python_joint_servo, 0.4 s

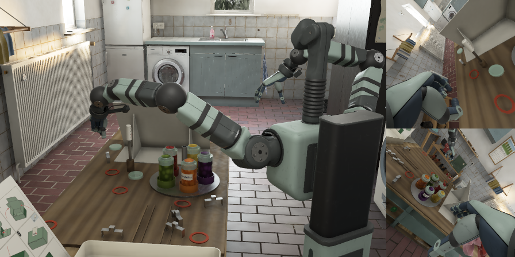R joints 154 40 81 118 57 -36 -39, 353 -58 333, 0 -1 -100, 63 78 -1, 81, tips 13 -10 103, 18 89 104, 3 90 105, -11 90 102. L joints 162 48 -8 67 25 -44 -64, 507 567 230, 0 -1 -100, -100 2 0, 10, tips 14 -23 90, 15 -56 92, 5 -36 62, -8 -34 56. Torso joints 636. Base. Camera -886 874 720, 85 -41 -31, -44 -90 0
right.servo_j([2.696, 0.699, 1.414, 2.065, 1.003, -0.632, -0.685])
right.gripper.move(0.081)
right.move_thumb(0.013, -0.010, 0.103)
right.move_index(0.018, 0.089, 0.104)
right.move_middle(0.003, 0.090, 0.105)
right.move_ring(-0.011, 0.090, 0.102)
left.servo_j([2.823, 0.846, -0.131, 1.170, 0.428, -0.774, -1.125])
left.gripper.move(0.010)
left.move_thumb(0.014, -0.023, 0.090)
left.move_index(0.015, -0.056, 0.092)
left.move_middle(0.005, -0.036, 0.062)
left.move_ring(-0.008, -0.034, 0.056)
torso.move(0.636)
base.move(0.000, 0.000, 0.000)

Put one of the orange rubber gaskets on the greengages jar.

right.servo_j([2.696, 0.701, 1.414, 2.066, 1.003, -0.632, -0.686])
left.servo_j([2.819, 0.933, -0.173, 1.113, 0.522, -0.618, -1.050])
left.move_thumb(0.014, -0.022, 0.090)
left.move_ring(-0.008, -0.034, 0.055)
